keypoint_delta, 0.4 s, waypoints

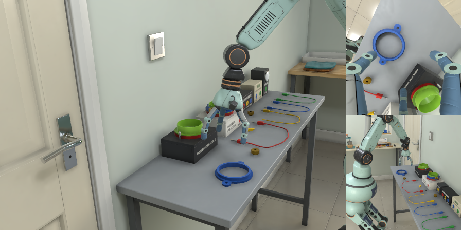R 135 442 1053, -18 98 -9, -86 -11 50, 125, tips 0 -70 147, 61 35 147, -61 36 147. Base. Camera 566, -2 33 94, 100 5 0

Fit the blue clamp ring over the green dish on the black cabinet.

R510562448543489528544521515t500500500i500501500m500500500 B500500500
